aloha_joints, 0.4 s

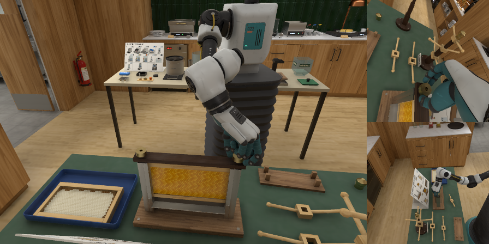R joints 49 10 78 37 -102 -42, 607 -221 251, 0 -1 -100, 62 79 -1, 29, tips 15 25 124, 24 68 126, 6 69 125, -10 40 66, -21 39 60. Torso joints 414. Base. Camera 1013 -395 599, -86 7 -50, 9 100 -2
[0.856, 0.168, 1.367, 0.650, -1.772, -0.730, 0.30, 0.015, 0.025, 0.124, 0.024, 0.068, 0.126, 0.006, 0.069, 0.125, -0.010, 0.040, 0.066, -0.021, 0.039, 0.060, 0.414, 0.000, 0.000, 0.000]

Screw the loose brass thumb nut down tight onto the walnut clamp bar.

[0.842, 0.169, 1.391, 0.646, -1.761, -0.688, 0.07, 0.017, 0.047, 0.118, 0.023, 0.058, 0.123, 0.006, 0.058, 0.122, -0.010, 0.040, 0.061, -0.021, 0.039, 0.057, 0.414, 0.000, 0.000, 0.000]
